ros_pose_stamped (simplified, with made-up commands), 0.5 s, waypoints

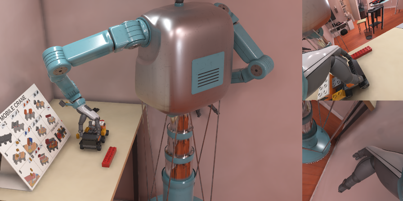R 92 -275 -12, -28 -30 -91, 87 33 -38, 96, tips 15 -12 123, 21 106 124, 4 106 125. L 151 398 76, -23 24 -94, 72 70 0, 38, tips 16 -10 124, 16 -82 125, 6 -45 63. Base. Camera -1194 1030 982, 72 -52 -45, -59 -81 -1
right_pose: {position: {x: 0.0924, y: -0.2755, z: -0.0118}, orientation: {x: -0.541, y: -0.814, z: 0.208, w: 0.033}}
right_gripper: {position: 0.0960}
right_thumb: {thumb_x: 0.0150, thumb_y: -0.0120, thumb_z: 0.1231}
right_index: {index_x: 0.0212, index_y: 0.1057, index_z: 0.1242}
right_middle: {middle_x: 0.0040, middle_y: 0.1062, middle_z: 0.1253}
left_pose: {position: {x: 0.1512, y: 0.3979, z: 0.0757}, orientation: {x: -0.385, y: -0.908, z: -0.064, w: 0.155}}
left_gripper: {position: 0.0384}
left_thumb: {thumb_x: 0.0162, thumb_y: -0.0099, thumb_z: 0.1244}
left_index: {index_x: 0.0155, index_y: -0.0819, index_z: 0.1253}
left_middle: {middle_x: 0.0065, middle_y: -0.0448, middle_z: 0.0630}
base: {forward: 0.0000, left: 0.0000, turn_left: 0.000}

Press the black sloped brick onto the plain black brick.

right_pose: {position: {x: 0.0930, y: -0.2747, z: -0.0113}, orientation: {x: -0.541, y: -0.814, z: 0.209, w: 0.033}}
right_thumb: {thumb_x: 0.0150, thumb_y: -0.0119, thumb_z: 0.1231}
right_index: {index_x: 0.0212, index_y: 0.1056, index_z: 0.1243}
left_pose: {position: {x: 0.1511, y: 0.3992, z: 0.0739}, orientation: {x: -0.385, y: -0.908, z: -0.064, w: 0.153}}
left_gripper: {position: 0.0238}
left_thumb: {thumb_x: 0.0169, thumb_y: -0.0391, thumb_z: 0.1194}
left_index: {index_x: 0.0179, index_y: -0.0531, index_z: 0.1194}
base: {forward: -0.0001, left: 0.0001, turn_left: 0.000}
